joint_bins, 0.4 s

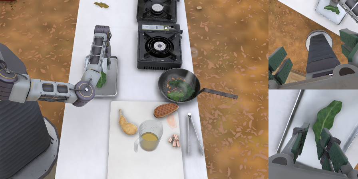R joints 56 32 -58 80 56 -106 -17, 619 -237 74, -11 -17 -98, -81 58 -1, 30. L joints 151 5 -123 68 -27 98 -132, 508 -22 595, 0 0 -100, 0 -100 0, 112. Torso joints 332. Camera -183 -1194 1598, 43 38 -82, 71 -71 4

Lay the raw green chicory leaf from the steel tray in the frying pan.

115 143 136 150 132 139 134 159 128 128 128 128 128 128 128 255 128
